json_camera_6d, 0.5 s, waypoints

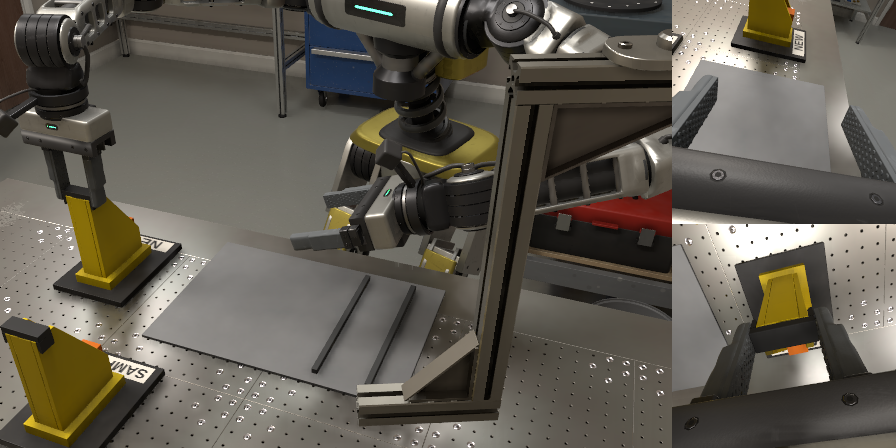R -347 -43 931, -1 85 53, -93 -20 30, 47. L -23 -6 894, -88 10 47, 36 -50 79, 100. Base. Camera 1422, 0 -84 -53
{"right": {"position": [-0.347, -0.043, 0.931], "rotation": [-0.363, 0.486, -0.795, -0.932, -0.199, 0.305], "gripper": 0.047}, "left": {"position": [-0.023, -0.006, 0.894], "rotation": [-0.314, -0.862, -0.398, 0.360, -0.497, 0.790], "gripper": 0.100}, "base": [0.000, 0.000, 0.000]}

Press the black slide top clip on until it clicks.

{"right": {"position": [-0.347, -0.046, 0.930], "rotation": [-0.355, 0.498, -0.791, -0.935, -0.194, 0.298], "gripper": 0.037}, "left": {"position": [-0.024, -0.005, 0.893], "rotation": [-0.326, -0.857, -0.399, 0.354, -0.502, 0.789], "gripper": 0.100}, "base": [-0.001, 0.000, 0.000]}
